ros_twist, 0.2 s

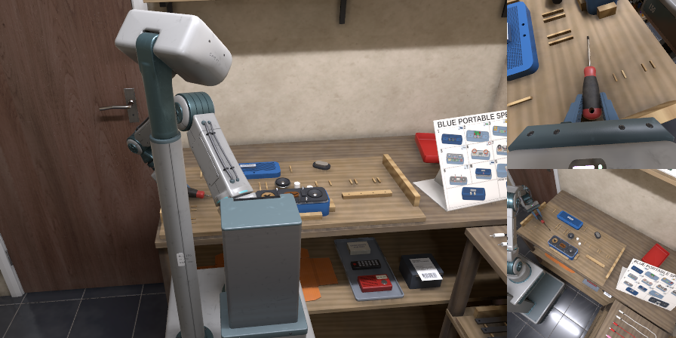R 514 195 46, -16 -57 -81, -96 28 0, 31. Base. Camera -734 58 820, 87 -7 -49, -10 -99 -2

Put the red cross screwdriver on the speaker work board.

twist: {linear: {x: 0.002, y: 0.001, z: -0.005}, angular: {x: 0.00, y: 0.00, z: 0.00}}
gripper: {position: 0.000}
cmd_vel: {linear: {x: 0.000, y: 0.000}, angular: {z: 0.00}}
